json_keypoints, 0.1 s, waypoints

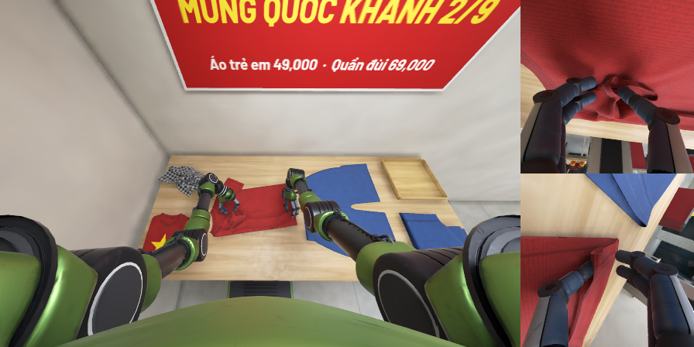R 441 -176 836, -77 -12 -63, -52 -46 72, 22, tips 0 -20 146, 12 19 146, -12 19 146. L 464 173 834, -34 -5 -94, 19 -98 -1, 29, tips 0 24 146, 12 -22 146, -12 -22 147. Base. Head 0 57. Camera 105 0 1788, 54 0 -84, 0 -100 0
{"right": {"points": [532.8, -161.6, 911.6, 451.5, -166.0, 821.0, 429.8, -185.3, 851.0], "thumb": [0.0, -19.8, 145.6], "index": [11.5, 19.0, 146.4], "middle": [-11.5, 19.1, 146.2]}, "left": {"points": [504.5, 179.1, 946.7, 468.7, 148.9, 833.5, 459.6, 197.3, 834.2], "thumb": [0.0, 24.0, 146.0], "index": [11.5, -22.5, 146.4], "middle": [-11.5, -22.2, 146.5]}, "base": [0.0, 0.0, 0.000], "head": [0.000, 1.001]}

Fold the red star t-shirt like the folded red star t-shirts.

{"right": {"points": [549.4, -158.6, 929.9, 482.5, -160.3, 828.1, 457.5, -182.4, 853.7], "thumb": [0.0, -20.5, 145.8], "index": [11.5, 18.8, 146.4], "middle": [-11.5, 19.8, 146.2]}, "left": {"points": [519.3, 181.2, 967.0, 484.1, 150.7, 853.6, 474.8, 199.8, 854.3], "thumb": [0.0, 23.9, 146.0], "index": [11.5, -23.4, 146.6], "middle": [-11.5, -22.1, 146.6]}, "base": [-0.2, 0.0, 0.000], "head": [-0.003, 1.001]}
